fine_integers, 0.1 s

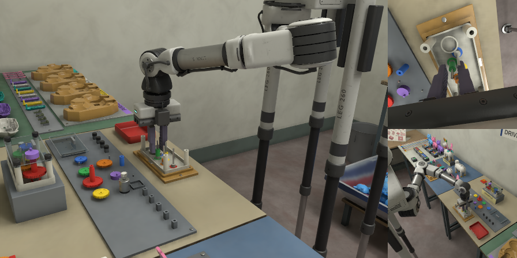R 636 -15 39, 0 0 -100, -100 9 0, 18. Base. Camera 1036 792 457, -50 -78 -38, -85 53 3
63573,-1502,3903,21137,-23237,2,1819,0,0,0

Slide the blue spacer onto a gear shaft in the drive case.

63573,-1502,4203,21133,-23229,5,2519,-2,3,0
